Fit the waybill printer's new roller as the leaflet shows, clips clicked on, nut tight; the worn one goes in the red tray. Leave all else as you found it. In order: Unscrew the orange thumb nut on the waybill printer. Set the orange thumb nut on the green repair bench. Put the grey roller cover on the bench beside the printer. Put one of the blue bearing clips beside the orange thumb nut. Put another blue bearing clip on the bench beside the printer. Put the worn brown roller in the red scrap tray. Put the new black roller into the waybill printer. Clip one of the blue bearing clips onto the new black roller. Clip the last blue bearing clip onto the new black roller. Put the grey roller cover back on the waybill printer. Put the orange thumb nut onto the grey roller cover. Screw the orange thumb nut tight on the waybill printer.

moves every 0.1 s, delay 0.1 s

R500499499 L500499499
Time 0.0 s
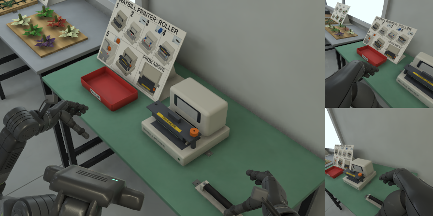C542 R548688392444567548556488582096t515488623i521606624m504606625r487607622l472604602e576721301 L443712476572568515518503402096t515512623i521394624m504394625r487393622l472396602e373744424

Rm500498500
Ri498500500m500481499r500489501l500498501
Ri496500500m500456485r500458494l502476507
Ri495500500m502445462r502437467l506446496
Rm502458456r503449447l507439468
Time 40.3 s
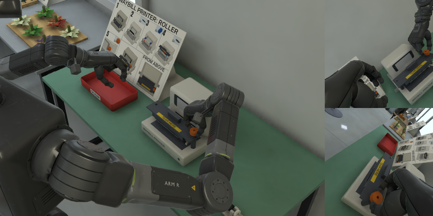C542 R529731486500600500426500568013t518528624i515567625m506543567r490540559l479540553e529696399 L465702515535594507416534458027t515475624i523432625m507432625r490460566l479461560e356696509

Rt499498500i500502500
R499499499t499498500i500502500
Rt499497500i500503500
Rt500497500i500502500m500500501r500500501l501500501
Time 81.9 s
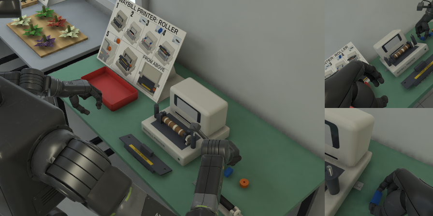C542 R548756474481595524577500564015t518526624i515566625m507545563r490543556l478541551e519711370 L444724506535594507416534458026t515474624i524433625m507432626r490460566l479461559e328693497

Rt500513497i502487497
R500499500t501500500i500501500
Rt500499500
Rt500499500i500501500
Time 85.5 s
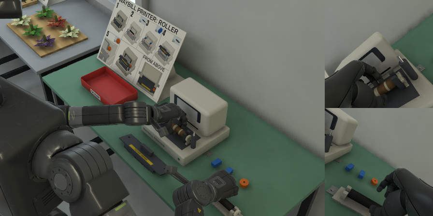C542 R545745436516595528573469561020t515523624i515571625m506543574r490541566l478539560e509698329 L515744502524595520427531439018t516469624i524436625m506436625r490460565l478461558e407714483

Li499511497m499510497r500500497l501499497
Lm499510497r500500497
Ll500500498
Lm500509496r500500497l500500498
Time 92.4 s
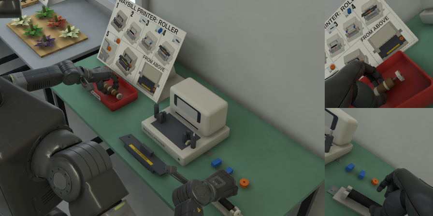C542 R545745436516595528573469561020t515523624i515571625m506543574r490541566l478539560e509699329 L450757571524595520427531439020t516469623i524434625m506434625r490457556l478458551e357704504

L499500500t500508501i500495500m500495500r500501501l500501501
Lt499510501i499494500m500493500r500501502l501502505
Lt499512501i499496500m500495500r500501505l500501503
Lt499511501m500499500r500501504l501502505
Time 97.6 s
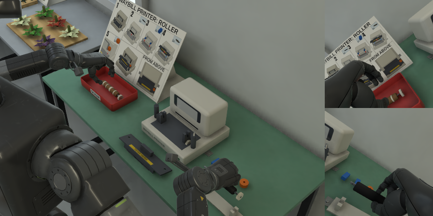C542 R545729439517594528573468561007t515531624i515562625m506545563r490543556l478541551e517694333 L448729551528595517423532445034t515478625i523429625m506429625r490460566l478461560e341697503

R478481546 L494494441498507498500
R475493552 L494494442498507498500
R474497554 L494493442497507498500
R474499554 L494493444498507499500
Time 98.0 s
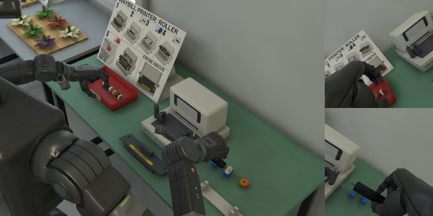C542 R536723457517594528573469561007t515531624i515562625m506545563r490543556l478541551e518709356 L446727527532594512419533451034t515478625i523429625m506429625r490460566l478461560e333698497

R473499554 L494493448498506499500
R474499552 L495495462499505499500
R474500553500500500500e485512561 L497497474499504499500
R475500552e485506558 L499498487
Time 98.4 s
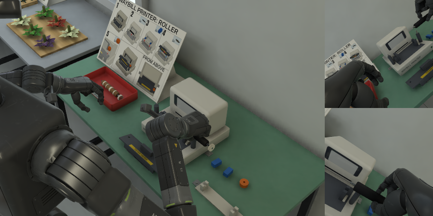C542 R526723479517595528573469561007t515531624i515562625m506545563r490543556l478541551e512717382 L444724508534594508416534457034t515478625i523429625m506429625r490460566l478461560e329698494

R475500552e483503555
R477503547e482501548
R479507542e482500539
R487517526e486502519
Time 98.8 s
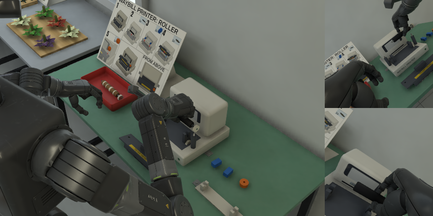C542 R516724499517595527573469561007t515531624i515562625m506545563r490543556l478541551e506718401 L444724506534594507416534458034t515478625i523429625m506429625r490460566l478461560e328698493

R494525511e490505503
R499528501500500500500e494506493
R501521498
R501511498
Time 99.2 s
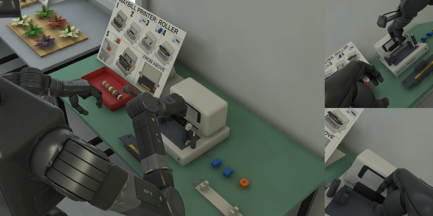C542 R513733504518595527573469561007t515531624i515562625m506545563r490543556l478541551e502720401 L444724506534594507416534458034t515478625i523429625m506429625r490460566l478461560e328698493

R501504499
hold
hold
hold
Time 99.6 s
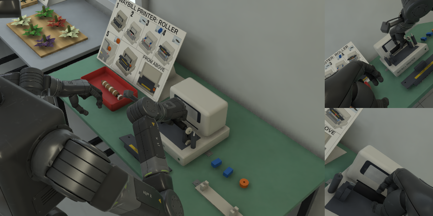C542 R513735504518595527573469561007t515531624i515562625m506545563r490543556l478541551e502720401 L444724507535594507416534458034t515478625i523429625m506429625r490460566l478461560e328698493

hold
hold
R501499498 L501499498
hold
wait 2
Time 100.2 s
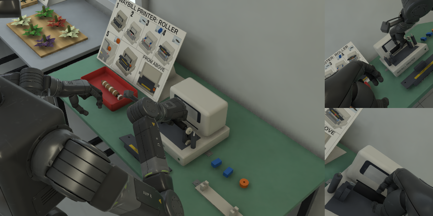C542 R513735504518595527573469561007t515531624i515562625m506545563r490543556l478541551e502720401 L444724506534594507416534458034t515478625i523429625m506429625r490460566l478461560e328698493

hold
R501501500
R501504500
R500505499
R500505499501501500500
R500505499
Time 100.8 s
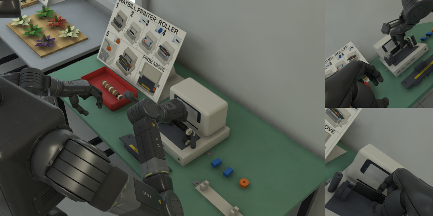C542 R513737504518595527573469561007t515531624i515562625m506545563r490543556l478541551e502721400 L444724506535594507416534458034t515478625i523429625m506429625r490460566l478461560e329698493

R500506499
R501505499
R501505499
R501505499
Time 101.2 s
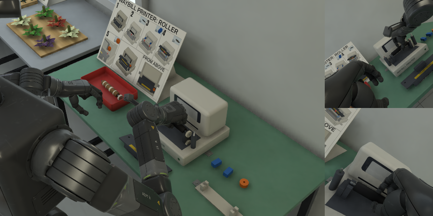C542 R513739504518594528573468560007t515531624i515562625m506545563r490543556l478541551e501721400 L444724506535594507416534458034t515478625i523429625m506429625r490460566l478461560e329698493

R500505499
R500505500
R500504500
R501505499
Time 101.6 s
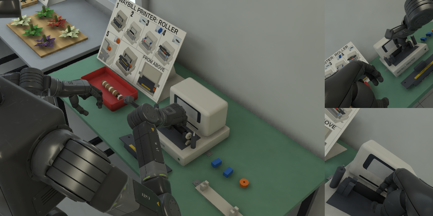C542 R513742504518594528573468560007t515531624i515562625m506545563r490543556l478541551e500722399 L444724506535594507416534458034t515478625i523429625m506429625r490460566l478461560e329698493

R501504499
R501504499
R500502499t501511497i502488497
Rt500501500i500499500
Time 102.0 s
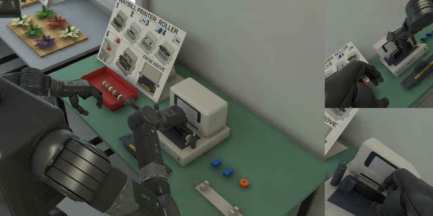C542 R514744504518594528573469560007t515531624i515562625m506545563r490543556l478541551e500722399 L444724506535594507416534458034t515478625i523429625m506429625r490460566l478461560e329698493

Rt500499500i500501500
Rt500499500i500501500
Rt500498500i500502500
Rt500498500i500502500
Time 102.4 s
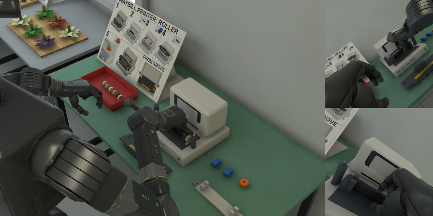C542 R513744504518594528573468560011t515529624i515564626m506545563r490543556l478541551e500722399 L444724506535594507416534458034t515478625i523429625m506429625r490460566l478461560e329698493

Rt500492500i500508500m500500502r500499502l500499502
Rt501490500i500511500m500499507r500498506l500498505
Rm500499509r500499505l500499504
Rt500495500r500499503
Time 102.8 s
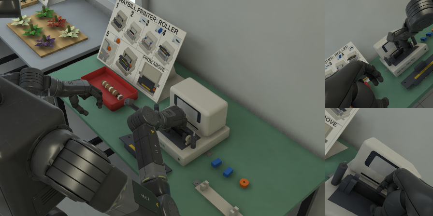C542 R513744504518594528573468560023t515521624i515573626m506544567r490541560l478540554e500722399 L444724506535594507416534458034t515478625i523429625m506429625r490460566l478461560e329698493

Rm500500505r500500502l501499503
R501498500r500500502
R501492499r500500502l501499503
R501485499m500500501r500500502
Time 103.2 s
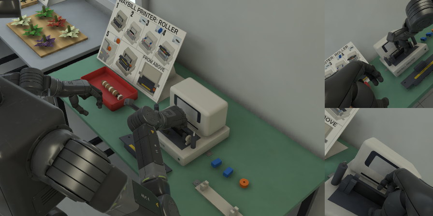C542 R513743504518594528573468560028t515517624i515576626m506543574r490541563l479539558e500722399 L444724506535594507416534458034t515478625i523429625m506429625r490460566l478461560e329698493

R502478497r500500502
R503474494r500500502l500500501e510494502
R507469487
R511468479r500499501
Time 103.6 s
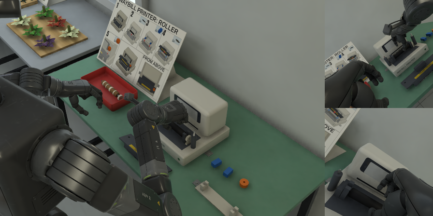C542 R514735503518594528573468560028t515517624i515576626m506543574r490541565l479539559e504720399 L444724506535594507416534458034t515478625i523429625m506429625r490460566l478461560e329698493

R520471468
R527478460
R534489456
R537499457499500502500e522489452
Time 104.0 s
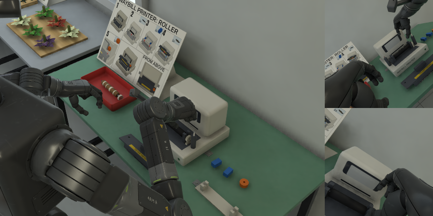C542 R522725490518594528573468560028t515517624i515576626m506543574r490540566l479539559e511718387 L444724506535594507416534458034t515478625i523429625m506429625r490460566l478461560e328698493

R537512463499500506500e519488455
R536521472499501510500e514488462
R533531483499501514500
R530536491499502517500
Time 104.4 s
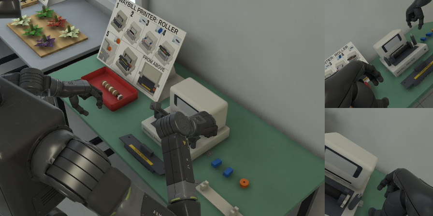C542 R538732476506596527577478560028t515517624i515576626m506543574r490540566l479539559e517713372 L444724506535594507416534458034t515478625i523429625m506429625r490460566l478461560e328698493

R526538495499502518500
R524536496499502516500
R519527497499501512500
R513518498500501508500
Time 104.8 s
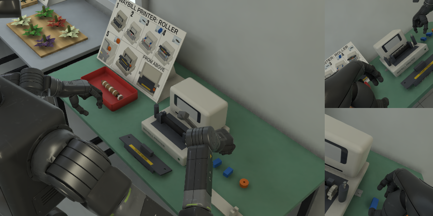C542 R546745474487596525581496559028t515517624i515576626m506543574r490540566l479539559e518712371 L444724506534594507416534458034t515478625i523429625m506429625r490460566l478461560e328698493

R506508499500500504500
hold
R500499500500500500500
hold
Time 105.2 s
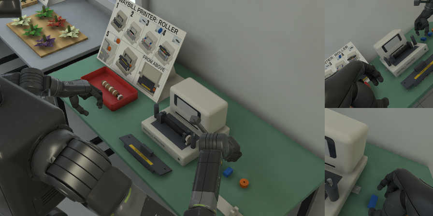C542 R548749474482595525581500558028t515517624i515576626m506543574r490540566l479539559e518712371 L444724506534594507416534458034t515478625i523429625m506429625r490460566l478461560e328698493

hold
hold
R499500500
R499500501
R499500501
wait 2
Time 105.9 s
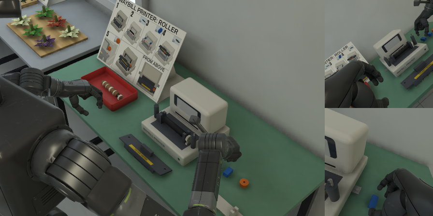C542 R548749474482595525581500558028t515517624i515576626m506543574r490540566l479539559e518712371 L444724506534594507416534458034t515478625i523429625m506429625r490460566l478461560e329698493

R499505499500501500500
R499511499500502500500
R499515499
R500514499t500503500i500497500
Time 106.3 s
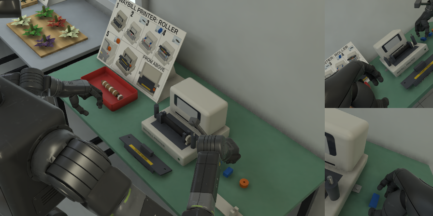C542 R548752474482595525582500557028t515517624i515576626m506543574r490540566l479539559e517713371 L444724506534594507416534458034t515478625i523429625m506429625r490460566l478461560e329698493

R500510499t500508500i500491500
R500507500t500502500i500498500
R500504500t501508499i501492498m500500499r500500499l500501499
Rt500502500i500496500m499500500r500500501l500501500
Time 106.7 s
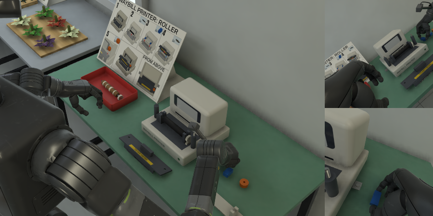C542 R548756474482595525582500557020t515522624i516571625m506543574r490540566l479539559e516714371 L444724506534594507416534458034t515478625i523429625m506429625r490460566l478461560e328698493

R500500500t500503500m500500501
Ri500499500m500500501r500500501
Rt501508499i501492498m500500498r500500498l501500499
Rt501514497i501487496m500500497r500500497l501500497
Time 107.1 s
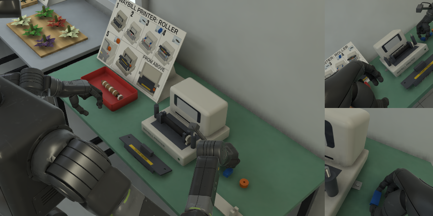C542 R548756474482595525582500557016t515524624i516568625m506543574r490540566l479540559e516714371 L444724506534594507416534458034t515478625i523429625m506429625r490460566l478461560e328698493

Rt501515496i501486496m500500497r500500497
R500496500t501517495i502484495m500500497r500500497l500500497
R499489500t501517496m500500497r500500497
R499482500m500500497r500500497l500500498
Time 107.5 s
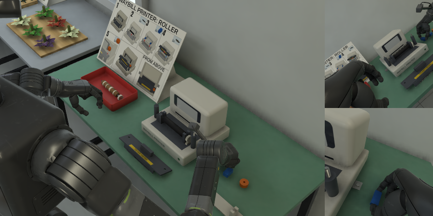C542 R548755474482595525582500557015t515526624i515567625m506543570r490540562l479540556e516714371 L444724506534594507416534458034t515478625i523429625m506429625r490460566l478461560e328698493

R498478500m500500497r500500497l500501498
R494472500
R489465501m500500497r500501497l500501498
R483456502
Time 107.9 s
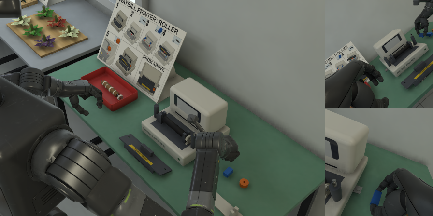C542 R545744474482595525582500557015t515526624i515567625m506544567r490540559l479541553e518712371 L444724506534594507416534458034t515478625i523429625m506429625r490460566l478461560e328698493

R478451504m500500497l500501498e510492509
R472453510m500501498r499501499
R468461520500499500500
R465474531500498500500
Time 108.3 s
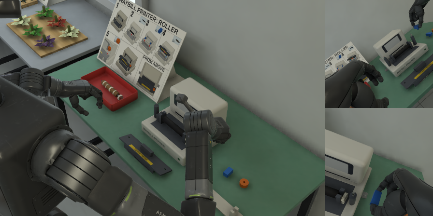C542 R533725479483595526582499557015t515526624i515567625m506544564r490541557l478542552e520710378 L444724506534594507416534458034t515478625i523429625m506429625r490460566l478461560e329698493

R464487540500497500500m500501499r500501499l500500499
R463496545500497501500
R464500546500497501500
R464499546500497500500
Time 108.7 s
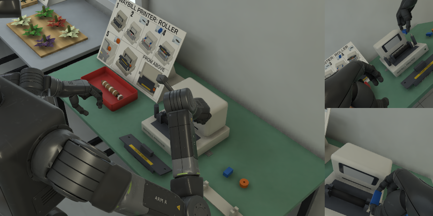C542 R520723495481595525580500560016t515526624i515567625m506545563r490542556l478542551e516712397 L444724506534594507416534458034t515478625i523429625m506429625r490460566l478461560e329698493

R464499545500497500500
R466501542500497500500e483495540
R469505538500497500500e486493534
R477511529e494492522
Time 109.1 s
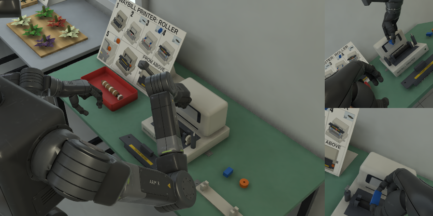C542 R507724512480595523577501563016t515526624i515567625m506545563r490542556l478542551e509710413 L444724506534594507416534458034t515478625i523429625m506429625r490460566l478461560e329698493

R487518516501499500500e498496508
R495522506e499502498 L501499499
R499522500
R500515499
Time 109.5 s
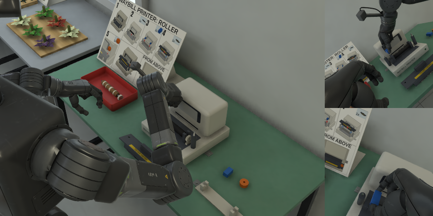C542 R503732517480595523577500564016t515526624i515567625m506545563r490542556l478542551e508710415 L444724506534594507416534458034t515478625i523429625m506429625r490460566l478461560e329699493

R501507498
R500501499
hold
hold
hold
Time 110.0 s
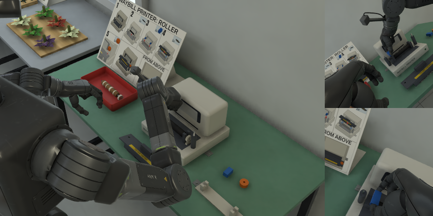C542 R503734517480595524577500564016t515526624i515567625m506545563r490542556l478542551e507711414 L444724506535594507416534458034t515478625i523429625m506429625r490460566l478461560e329698493

hold
R501498498
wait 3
R502503499500501500500
R502505499
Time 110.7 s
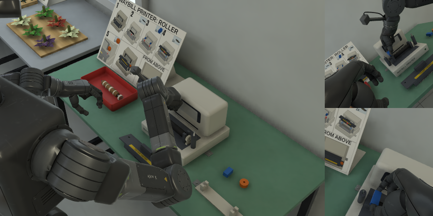C542 R503734517480595524577500564016t515526624i515567625m506545563r490542556l478542551e507711414 L444724506535594507416534458034t515478625i523429625m506429625r490460566l478461560e329698493

R501507499
R500506499
R501506498
R501505499
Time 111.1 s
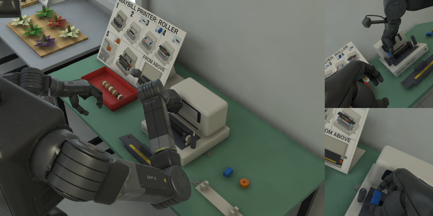C542 R503737517480595524577500563016t515526624i515567625m506545563r490542556l478542551e507712413 L444724506535594507416534458034t515478625i523429625m506429625r490460566l478461560e329698493

hold
hold
hold
R501501499t502527491i504474491m500500501r500501500l501500501
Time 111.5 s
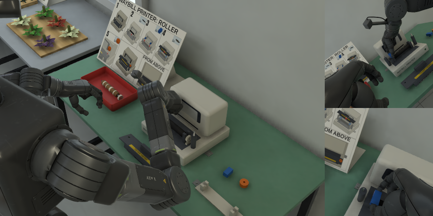C542 R503738517480595524577500563016t515526624i515567625m506545563r490542556l478542551e506712413 L444724506535594507416534458034t515478625i523429625m506429625r490460566l478461560e329698493

R501502499t504539483i506463483
R501503498t504540482i506463482
R501504499i506462482m500500499
R501506499i506462481
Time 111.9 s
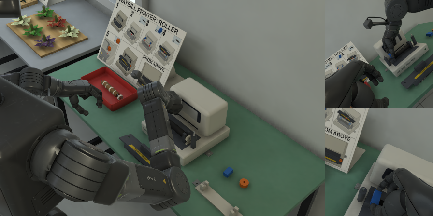C542 R503738517480595524577500564014t515527624i516567625m506545564r490543556l479542551e506712413 L444724506535594507416534458034t515478625i523429625m506429625r490460566l478461560e329698493

R501508499l500500499
R501512499
R501515499
R501517499
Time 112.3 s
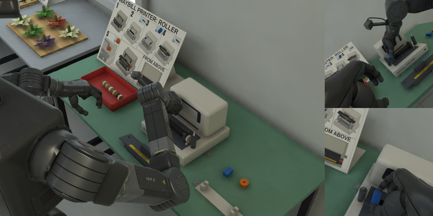C542 R503738517481595525577499564014t515527624i516567625m506545563r490543556l478542551e506712413 L443724506535594507416534458034t515478625i523429625m506429625r490460566l478461560e329698493

R501519499
R502519499
hold
R501517498
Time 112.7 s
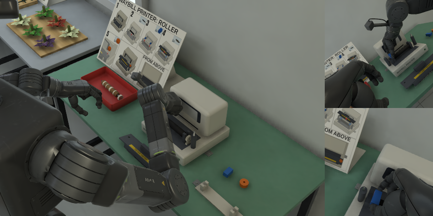C542 R503739517481595526577498564015t516526624i516566624m506545563r490543556l478542551e506713412 L443724506535594507416534458034t515478625i523429625m506429625r490460566l478461560e329698493

R501514498t504538484i506466484
R501511498t503531489i505471489
R501507498t502527491i504475491
R501504498t502524492i504479493
R501501498t501520495i503482495
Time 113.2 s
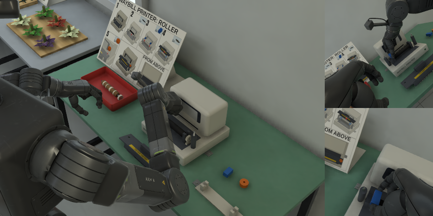C542 R503739517480595525577499564015t516526624i516566625m506545563r490543556l478542551e506712413 L444724506535594507416534458034t515478625i523429625m506429625r490460566l478461560e329698493

R500499499t501518495i502483495
R500498499t501520495i502482495
Rt501519495
Rt502524493i502478493
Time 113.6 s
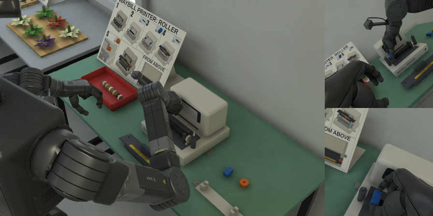C542 R503738517481595524577500563016t516525624i516567625m506545563r490543556l478542551e506712413 L444724506535594507416534458034t515478625i523429625m506429625r490460566l478461560e329698493

hold
Rt502523493i503479493
Rt502521494i503481494
R501500498t501511498i501490498
R501501499t499500500i499500500
Rt500499500i500501500
R501502498t500499500i500502500
Rt500499500i500502500
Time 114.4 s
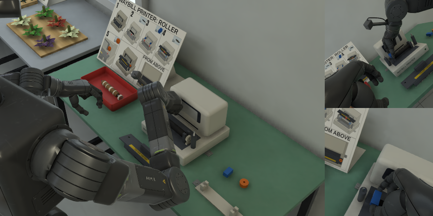C542 R503738517480595524577500563018t515524625i515569625m506545563r490543556l478542551e506712413 L444724506535594507416534458034t515478625i523429625m506429625r490460566l478461560e329698493

Rt500498500i500502500
R500494500t500492500i500507500m500499504r500499502l500499503
R500488500t500494500i500506500m500498507r500498506
R501480498m500499508r500499505l501498506e507493504
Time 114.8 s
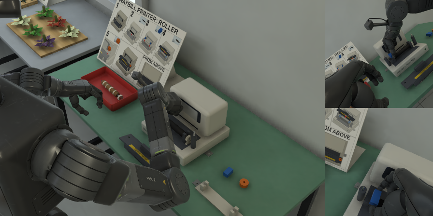C542 R504738517480595524577500563025t515519625i515574625m506544565r490542557l478541552e506712413 L444724506535594507416534458034t515478625i523429625m506429625r490460566l478461560e329698493

R502475496m500500507r500499503l500499503
R506473488m500500505r500500502
R511475477r500500502l500500502
R519479466r500500502
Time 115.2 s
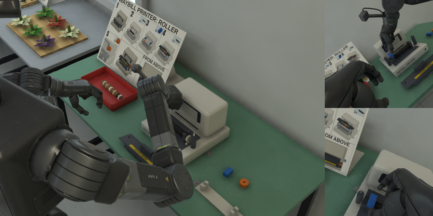C542 R505729514481595524577500563028t515517625i515576625m506543573r490541562l478540556e510710412 L444724506535594507416534458034t515478625i523429625m506429625r490460566l478461560e329698493

R526487459r500500502
R532494455r500500502l500500502
R535498454e522496453
R536499455r500499501
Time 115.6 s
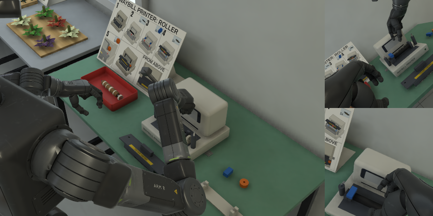C542 R516724498481595524577500563028t515517625i515576625m506543574r490541565l478540558e519710396 L444724506535594507416534458034t515478625i523429625m506429625r490460566l478461560e329698493

R538499455r500499501l501499501
R537503458499499500500
R537508462498498499500
R535516468497497498500
